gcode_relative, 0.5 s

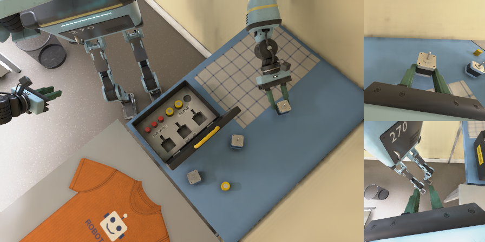R 332 -189 985, -49 49 -72, 70 71 1, 25. L 558 586 856, 89 4 -45, 4 -100 0, 42. Base. Camera 859 197 1829, -33 2 -94, 26 96 -7

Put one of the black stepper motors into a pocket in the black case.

T2 G91 G1 X-23.1 Y-48.5 Z26.0 A3.7 B-0.3 C-14.8 S31.6
